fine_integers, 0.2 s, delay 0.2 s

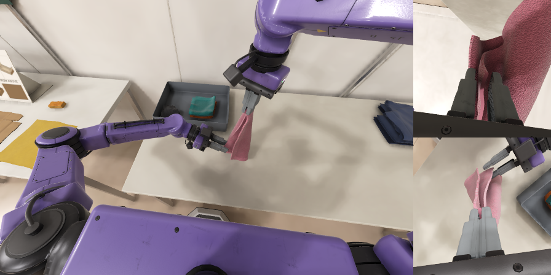R 405 -72 1208, 0 0 -100, 57 82 0, 3. L 400 -33 991, -17 -94 -29, 98 -17 0, 19. Base. Head 7 57. Camera 120 8 1484, 54 7 -84, 12 -99 0
40490,-7198,120777,-9350,-29949,5,275,40010,-3311,99119,15697,13160,-11628,1939,0,0,0,1209,9988

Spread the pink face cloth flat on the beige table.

40475,-7177,120794,-9392,-29940,4,0,40007,-3622,99023,15685,13179,-11599,1939,-13,0,1,1196,9986
